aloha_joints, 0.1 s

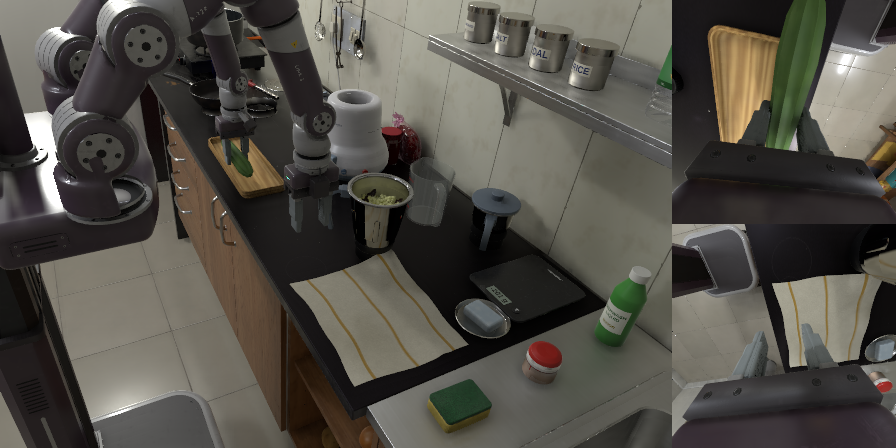R joints -1 30 17 111 -1 22 93, 416 -181 202, 0 -1 -100, 100 0 0, 49. L joints 21 47 27 89 1 18 68, 426 331 91, -1 -1 -100, -100 0 1, 39. Torso joints 881. Base. Camera 41 -954 789, 40 72 -57, 89 -45 6
[0.373, 0.821, 0.464, 1.555, 0.014, 0.308, 1.185, 0.41, -0.026, 0.530, 0.289, 1.940, -0.021, 0.379, 1.615, 0.52, 0.881, 0.000, 0.000, 0.000]

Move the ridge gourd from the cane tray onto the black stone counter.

[0.369, 0.817, 0.465, 1.559, 0.011, 0.307, 1.190, 0.35, -0.023, 0.530, 0.289, 1.940, -0.018, 0.378, 1.610, 0.52, 0.881, 0.000, -0.003, 0.000]
